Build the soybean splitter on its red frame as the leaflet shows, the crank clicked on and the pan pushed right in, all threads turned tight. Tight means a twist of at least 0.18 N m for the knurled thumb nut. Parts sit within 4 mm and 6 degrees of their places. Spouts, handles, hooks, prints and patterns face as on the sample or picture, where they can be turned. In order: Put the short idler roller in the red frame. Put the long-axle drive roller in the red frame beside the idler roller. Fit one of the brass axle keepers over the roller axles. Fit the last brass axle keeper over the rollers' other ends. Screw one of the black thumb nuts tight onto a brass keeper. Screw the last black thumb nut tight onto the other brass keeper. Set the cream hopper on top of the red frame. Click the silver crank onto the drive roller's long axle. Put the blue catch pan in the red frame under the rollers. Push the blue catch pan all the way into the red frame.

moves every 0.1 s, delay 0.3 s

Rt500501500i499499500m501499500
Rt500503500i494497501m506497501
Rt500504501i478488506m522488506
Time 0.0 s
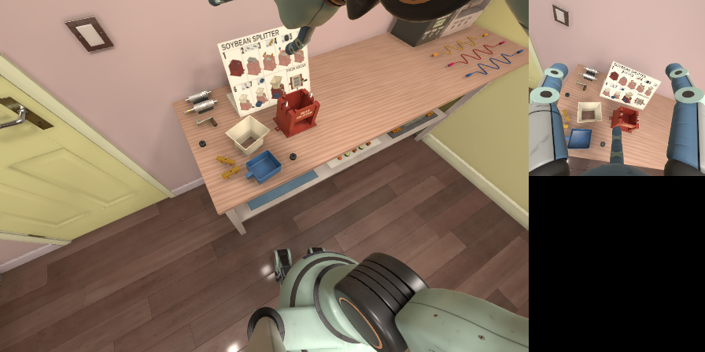C562 R501529342459540582591509541142t500418647i571541647m429541647e574507217

Rt500505500i478488505m522488505
Rt500506501i478487504m522487504
Rt500506501i478487501m522487501
Rt500507501i479487499m521487499
Rt500507500i479488497m521488497
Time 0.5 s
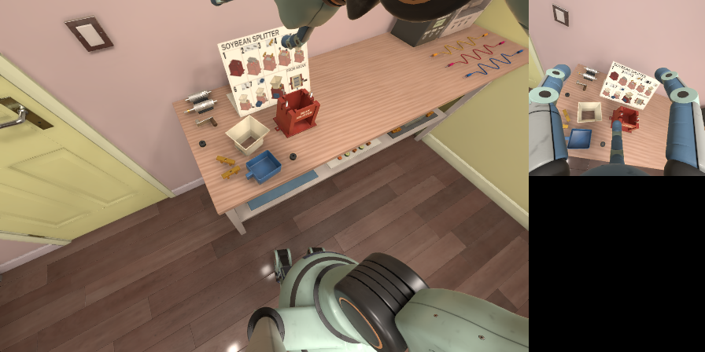C562 R501529342459540582591509541120t500422647i555532651m445532651e574507217

Rt500508500i481489497m519489497
Rt500510499i484491497m516491497
Rt500510499i485492497m515492497
Ri489494497m511494497
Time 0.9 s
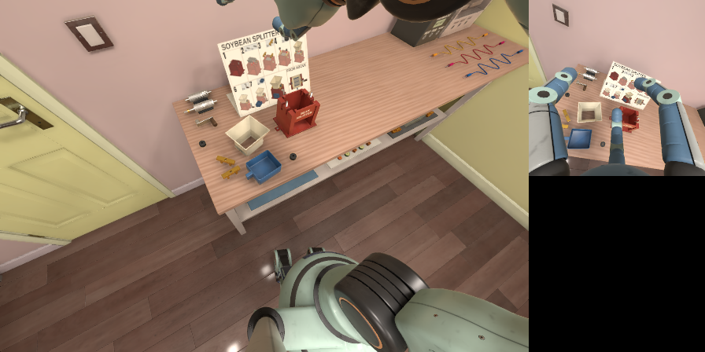C562 R501529342459540582591509541076t500431648i530517651m470517651e574507217

hold
hold
R500501502499500498500
R499504504497499495500
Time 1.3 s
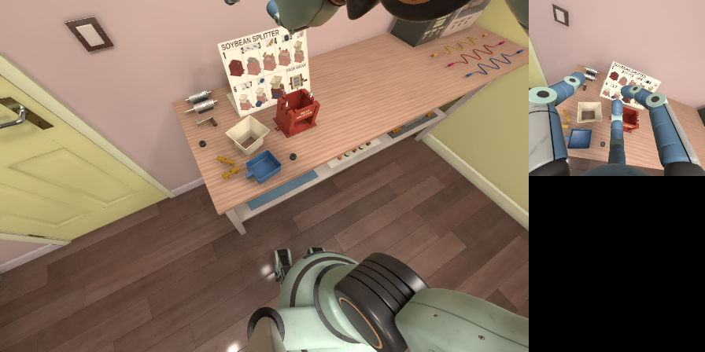C562 R501529342459540582591509541041t500442647i512507648m488507648e574507217

R497509509494497490500
R495513515490494483500
R494518519488490478500
R493522522486487475500
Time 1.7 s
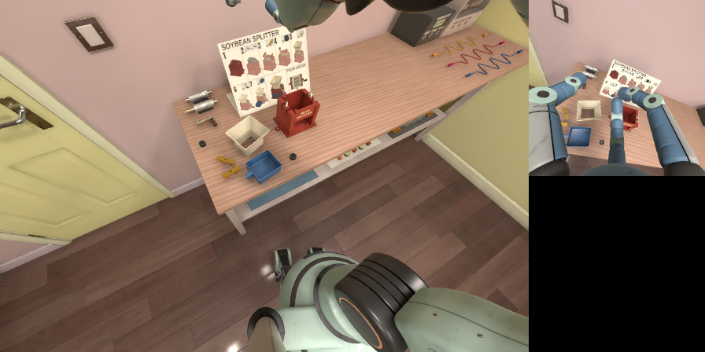C562 R501530343460543581591507541036t500443647i509505647m491505647e573507219

R493524524486485474500
R493525526486482475500
R494526526487480476500
R495526526489478477500
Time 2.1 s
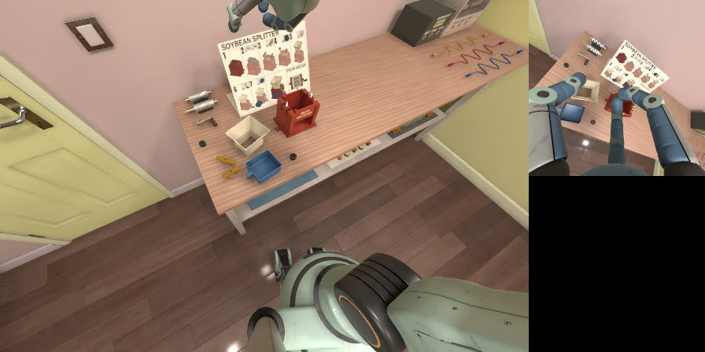C562 R499538350467567566583488554036t500443647i509505647m491505647e563503233

R496526525492475479500
R496526524494472482500
R498526523498470484500
R499525522502469486500
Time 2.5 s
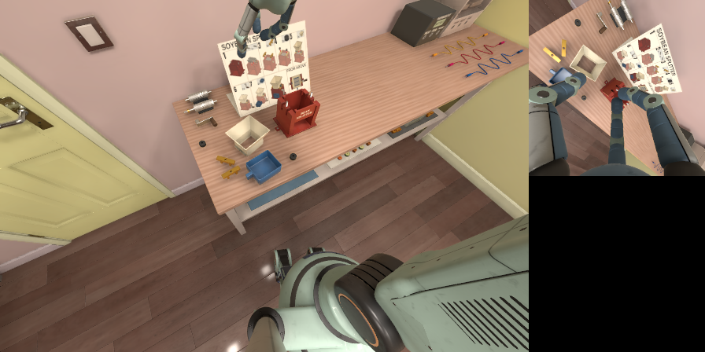C562 R497550361480588543555474579036t500443647i509505647m491505647e549505257

R500524520504469487500
R501523518505469488500
R502522517506469489500
R502522517506468489500
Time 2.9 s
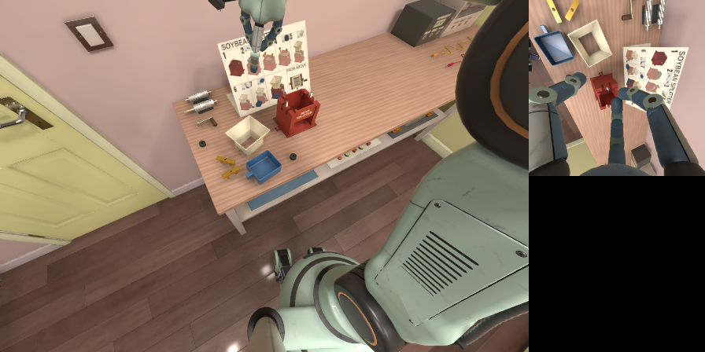C563 R496561370486594532508469595036t500443647i509505647m491505647e542510272

R502522516505468488500
R503522515505468488500
R503520515505469489500
R503521515505469488500
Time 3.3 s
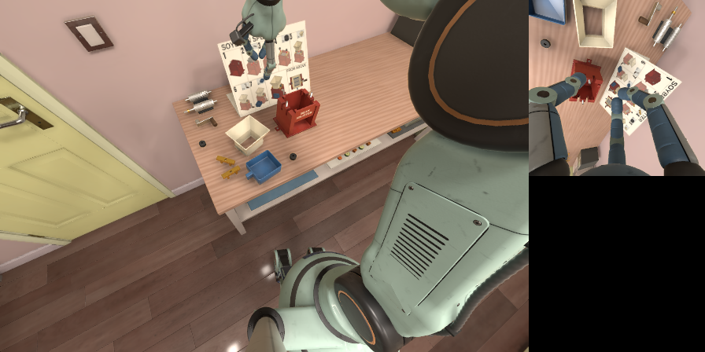C562 R496572379487593533458465584036t500443647i509505647m491505647e540513278

R503521515506468488500
R503521515506468488500
R504521514505469488500
R504521514505469487500
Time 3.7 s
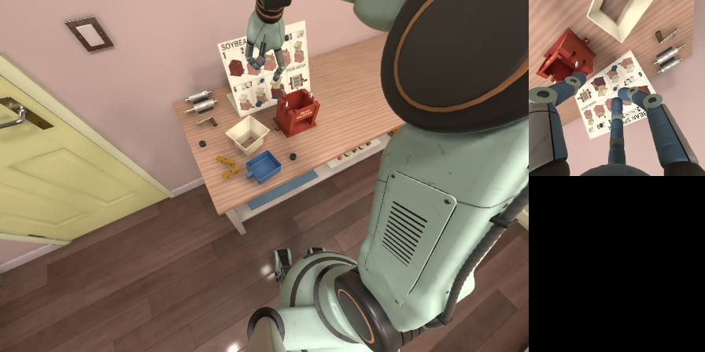C562 R497581385488593534419471551036t500443647i509505647m491505647e539516284

R503520514505469487500
R503521514505469487500
R504519513505471488500
R504517511504474489500
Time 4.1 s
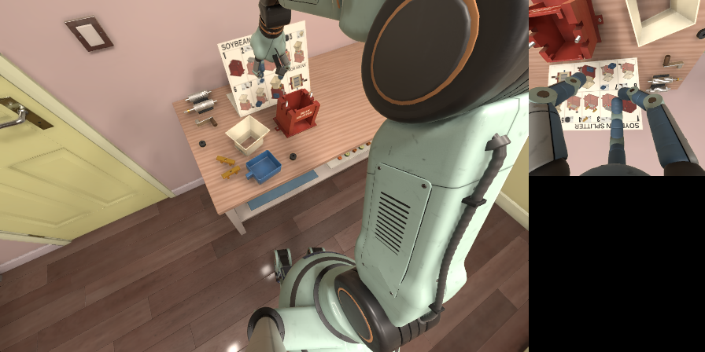C562 R499590392488593535401485505036t500443647i509505647m491505647e538519289

R503513509503480492500
R501508506502486495500
R501504503501493497500
hold
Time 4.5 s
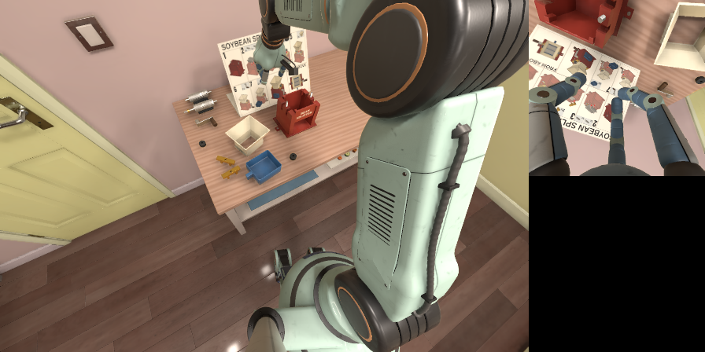C562 R500599397489592536408504461036t500443647i509505647m491505647e537523294

hold
hold
B504500505
B514499516
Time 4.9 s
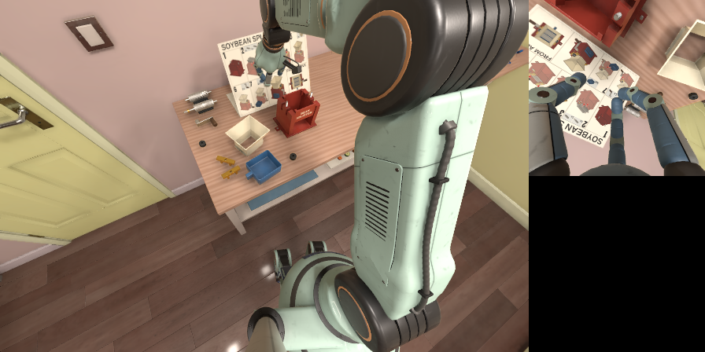C562 R501601399489592537414510450036t500443647i509505647m491505647e536525296

B527499532
B539500546
B549500557
B555500565
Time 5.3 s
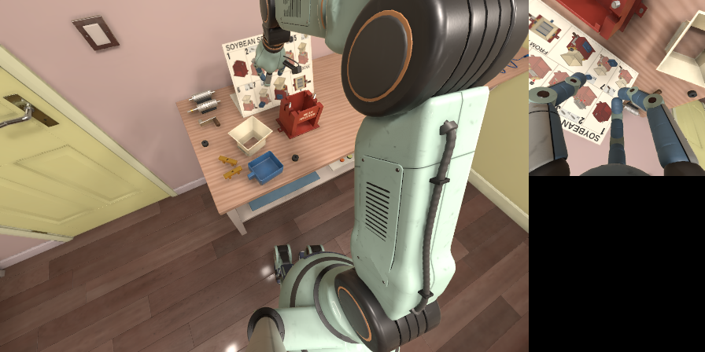C562 R501601400489592537414510450036t500443647i509505647m491505647e537525296

B558500569
B556501568
B552501563
B546500555
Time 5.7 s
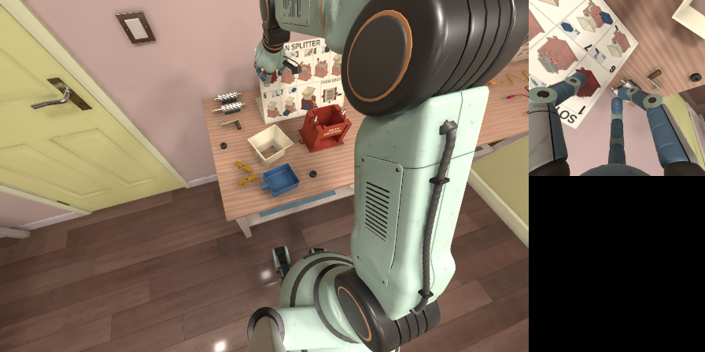C562 R501601399489592537414509450036t500443647i509505647m491505647e538525293

B537500544
B524500529
B511500514
R499498496
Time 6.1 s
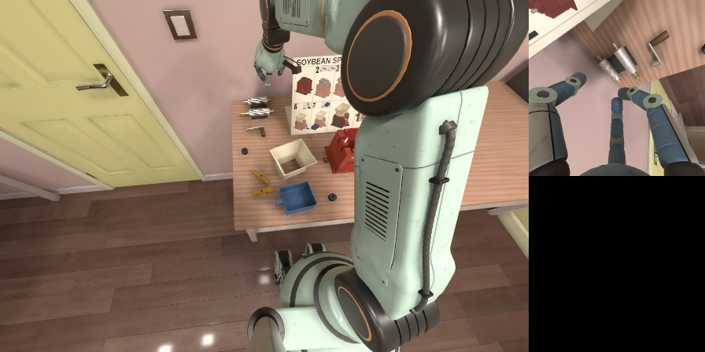C563 R501602399489592536414509450036t500443647i509505647m491505647e537525293

hold
hold
hold
hold
